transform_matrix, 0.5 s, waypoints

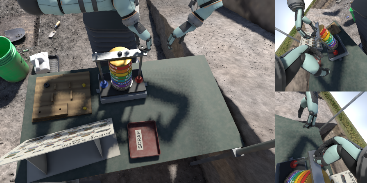R 413 150 1049, 0 -1 -100, 67 74 0, 23, tips 13 22 104, 17 58 105, 3 57 105. L 371 301 1022, 0 0 -100, -48 88 0, 42, tips 13 -12 104, 18 -67 105, 3 -67 105. Base. Camera 900 89 1587, -46 6 -89, 4 100 4
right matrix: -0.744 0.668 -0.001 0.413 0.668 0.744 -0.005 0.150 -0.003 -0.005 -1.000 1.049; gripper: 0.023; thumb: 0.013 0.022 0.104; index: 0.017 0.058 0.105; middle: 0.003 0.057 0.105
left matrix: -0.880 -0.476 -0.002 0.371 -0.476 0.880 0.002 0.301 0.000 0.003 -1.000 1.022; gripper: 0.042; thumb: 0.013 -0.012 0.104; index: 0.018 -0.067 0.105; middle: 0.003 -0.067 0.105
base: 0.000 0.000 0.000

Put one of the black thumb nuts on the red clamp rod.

right matrix: -0.744 0.668 -0.002 0.413 0.668 0.744 -0.005 0.150 -0.002 -0.004 -1.000 1.039; gripper: 0.028; thumb: 0.013 0.019 0.104; index: 0.018 0.060 0.105; middle: 0.003 0.059 0.105
left matrix: -0.880 -0.476 -0.002 0.371 -0.476 0.880 0.003 0.301 0.000 0.003 -1.000 1.022; index: 0.018 -0.066 0.105
